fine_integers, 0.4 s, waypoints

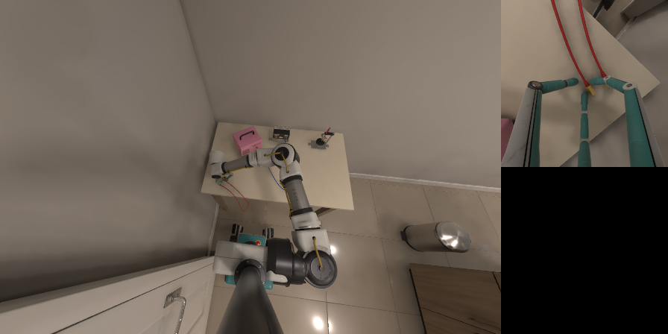R 453 235 17, 1 3 -100, -12 99 3, 29, tips 0 -21 199, 18 11 200, -18 10 200. Camera 61 5 1075, 43 5 -90, 11 -99 0
45315,23542,1724,-1899,31240,428,2859,0,-2076,19943,1796,1071,19987,-1773,1010,19991

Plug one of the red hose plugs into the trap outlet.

45180,23580,953,-1877,31103,526,1356,0,-1290,19939,1074,628,19978,-1015,554,19992
